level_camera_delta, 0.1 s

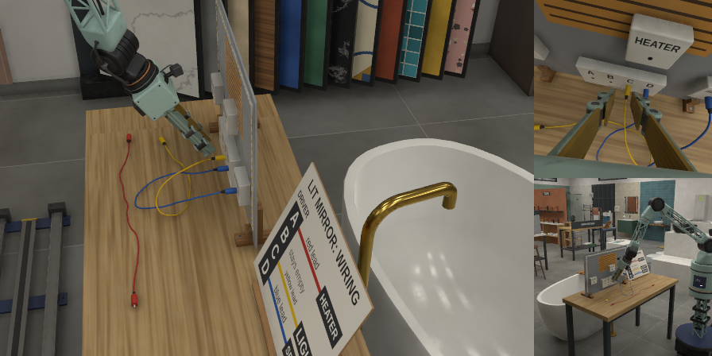R -154 1028 1499, 54 83 14, 27 -1 -96, 36. Camera 1951, 0 61 80, 100 -1 0

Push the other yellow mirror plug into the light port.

R480492510495482505500
